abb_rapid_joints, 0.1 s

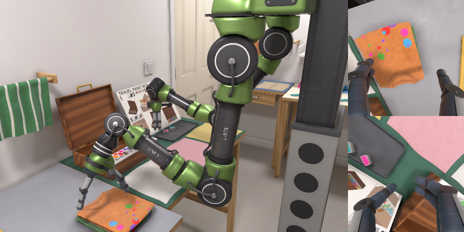R joints -9 25 89 -34 -91 -128, 644 -191 104, 0 0 -100, -64 77 0, 38, tips 0 -28 145, 12 27 146, -12 27 147. L joints 20 -1 127 -29 -97 -141, 417 400 117, 0 0 -100, 34 94 0, 126, tips 0 75 145, 12 -74 147, -12 -74 147. Torso joints 603. Base. Camera -167 873 640, 52 -78 -34, -84 -54 -2
T_ROB_R: MoveAbsJ [-9.2,25.4,88.9,-33.7,-90.7,-128.3], vmax, fine, tool0;
T_ROB_R: g_MoveTo 38.3;
T_ROB_R: Set_thumb [0.0,-28.2,145.4];
T_ROB_R: Set_index [11.5,27.5,146.4];
T_ROB_R: Set_middle [-11.5,26.9,146.7];
T_ROB_L: MoveAbsJ [20.0,-1.0,127.3,-29.5,-96.8,-141.5], vmax, fine, tool0;
T_ROB_L: g_MoveTo 126.1;
T_ROB_L: Set_thumb [0.0,75.2,145.4];
T_ROB_L: Set_index [11.5,-74.1,146.5];
T_ROB_L: Set_middle [-11.5,-74.1,146.5];
Set_torso [603.0];
Set_base [0.0,0.0,0.0];

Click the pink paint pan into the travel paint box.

T_ROB_R: MoveAbsJ [-7.8,27.4,84.3,-37.6,-94.0,-119.4], vmax, fine, tool0;
T_ROB_R: Set_thumb [0.0,-28.0,145.3];
T_ROB_R: Set_index [11.5,27.7,146.7];
T_ROB_R: Set_middle [-11.5,26.4,146.7];
